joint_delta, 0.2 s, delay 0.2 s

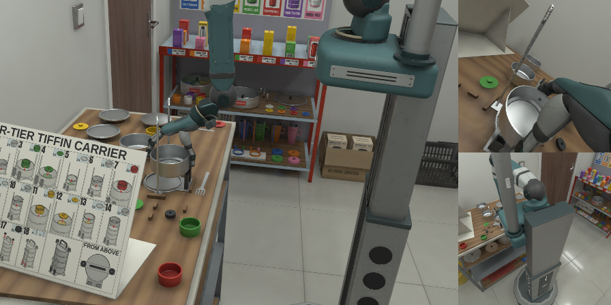R joints -15 71 114 -50 13, 515 141 990, 9 16 -98, 99 8 11, 96, tips 15 -17 119, 22 109 121, 4 103 126. Torso joints 980. Base. Camera 98 1281 1620, 19 -87 -45, -97 -24 6

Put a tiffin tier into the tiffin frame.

R501532442537517497t500504501i499491503m500490501
